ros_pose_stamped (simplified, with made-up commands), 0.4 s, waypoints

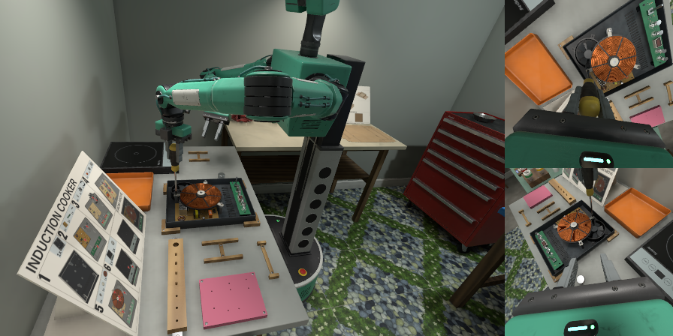R 427 15 198, 34 61 -71, 87 -49 0, 45. L 572 212 209, -1 2 -100, -76 64 2, 29. Base. Camera 561 1035 661, -27 -82 -50, -96 24 12
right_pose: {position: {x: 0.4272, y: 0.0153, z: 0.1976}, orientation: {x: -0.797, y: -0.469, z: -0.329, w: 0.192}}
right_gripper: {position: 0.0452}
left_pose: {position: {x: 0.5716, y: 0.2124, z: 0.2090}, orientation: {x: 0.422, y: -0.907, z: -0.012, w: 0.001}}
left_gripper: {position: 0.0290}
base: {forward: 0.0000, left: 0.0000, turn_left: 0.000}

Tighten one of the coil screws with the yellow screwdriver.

right_pose: {position: {x: 0.4273, y: 0.0150, z: 0.1979}, orientation: {x: -0.797, y: -0.469, z: -0.329, w: 0.192}}
left_pose: {position: {x: 0.5718, y: 0.2111, z: 0.2059}, orientation: {x: -0.052, y: -0.999, z: -0.012, w: -0.001}}
left_gripper: {position: 0.0005}
base: {forward: 0.0006, left: 0.0000, turn_left: 0.000}
